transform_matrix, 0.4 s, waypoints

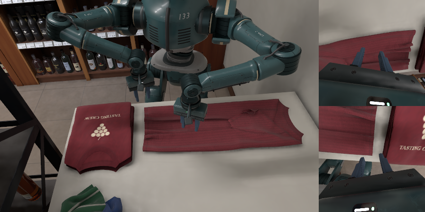R 291 -88 931, 0 0 -100, 58 -81 0, 41. L 426 150 956, 0 3 -100, -13 -99 -3, 40. Base. Camera 982 224 1678, -64 -22 -73, -26 96 -6
right matrix: 0.815 0.580 -0.001 0.291 0.580 -0.815 -0.004 -0.088 -0.003 0.003 -1.000 0.931; gripper: 0.041
left matrix: 0.992 -0.127 -0.001 0.426 -0.127 -0.992 0.026 0.150 -0.004 -0.026 -1.000 0.956; gripper: 0.040
base: 0.000 0.000 0.000

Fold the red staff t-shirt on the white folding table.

right matrix: 0.922 0.386 -0.025 0.272 0.387 -0.920 0.068 -0.088 0.003 -0.073 -0.997 0.878
left matrix: 0.977 0.213 -0.024 0.461 0.214 -0.973 0.083 0.015 -0.005 -0.086 -0.996 0.886
